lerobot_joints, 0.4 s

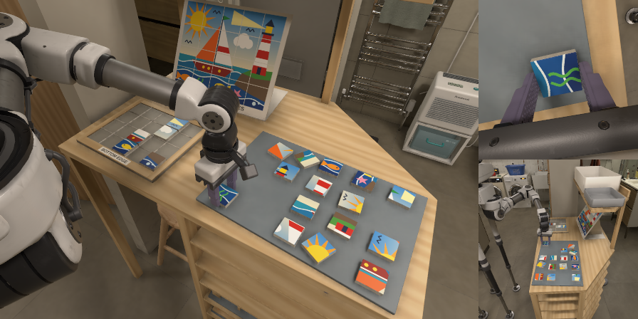R joints -63 100 102 136 91 75 25, 573 -20 24, 0 0 -100, -99 12 0, 48. Torso joints 629. Base. Camera 222 -266 539, 62 36 -69, 50 -87 -1
{"j1.pos": -62.6, "j2.pos": 99.7, "j3.pos": 101.9, "j4.pos": 135.6, "j5.pos": 91.4, "j6.pos": 74.8, "j7.pos": 24.8, "grip.pos": 43, "t1.pos": 629.4, "forward.pos": 0.0, "left.pos": 0.0, "turn_left.pos": 0.0}

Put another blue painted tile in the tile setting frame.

{"j1.pos": -63.3, "j2.pos": 100.8, "j3.pos": 99.7, "j4.pos": 135.9, "j5.pos": 89.1, "j6.pos": 75.5, "j7.pos": 25.4, "grip.pos": 39, "t1.pos": 629.5, "forward.pos": 0.0, "left.pos": 0.0, "turn_left.pos": 0.0}
